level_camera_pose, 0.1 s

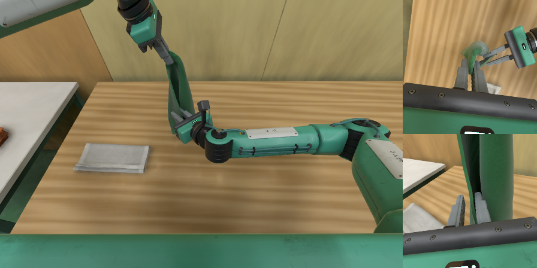R -80 432 422, -60 21 77, 79 -1 61, 18. L -90 256 462, 34 92 20, 7 19 -98, 7. Base. Head 0 52. Camera 1435, 0 79 61, 100 0 0
R480608355440521577579499561018 L477564366534592520507519402007 B500500500 E500500

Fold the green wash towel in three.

R481614354440521577579499561018
